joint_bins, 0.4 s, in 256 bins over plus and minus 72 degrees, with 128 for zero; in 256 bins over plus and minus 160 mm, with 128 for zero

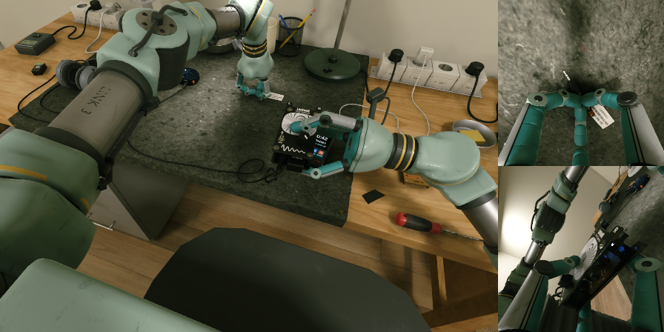R joints 44 30 -46 111 -77 50 -65, 434 56 159, -6 100 -1, 0 -1 -100, 57, tips 0 -9 145, 41 33 146, -35 32 146. L joints 91 15 -112 37 -99 82 -10, 714 219 1, 17 0 -99, 98 -12 17, 1, tips 0 10 133, 6 -4 133, -7 -4 132. Torso joints 222. Camera 97 25 488, 58 21 -79, 33 -94 0

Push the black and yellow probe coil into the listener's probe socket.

128 128 128 128 128 128 128 75 128 128 128 128 128 128 128 128 128 134 132 128 137 128 132 136 0 128 128 128 128 128 128 128 128 128 128
